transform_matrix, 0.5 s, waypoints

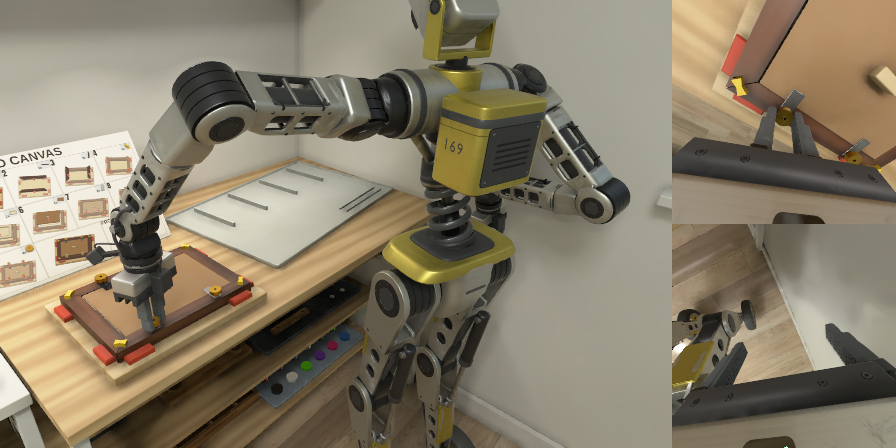R 112 -308 -16, -1 -20 -98, 11 -97 20, 110. L 130 602 65, 0 0 -100, 63 -77 0, 22. Base. Camera -625 696 637, 74 -49 -46, -53 -85 4
right matrix: 0.994 0.108 -0.014 0.112 0.103 -0.974 -0.200 -0.308 -0.036 0.198 -0.980 -0.016; gripper: 0.110
left matrix: 0.774 0.634 -0.002 0.130 0.634 -0.774 -0.003 0.602 -0.003 0.001 -1.000 0.065; gripper: 0.022
base: 0.000 0.000 0.000

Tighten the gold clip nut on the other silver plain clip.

right matrix: 0.994 0.112 -0.010 0.112 0.108 -0.973 -0.204 -0.308 -0.032 0.202 -0.979 -0.015
left matrix: 0.700 0.714 -0.002 0.130 0.714 -0.700 -0.004 0.602 -0.004 0.001 -1.000 0.065; gripper: 0.037
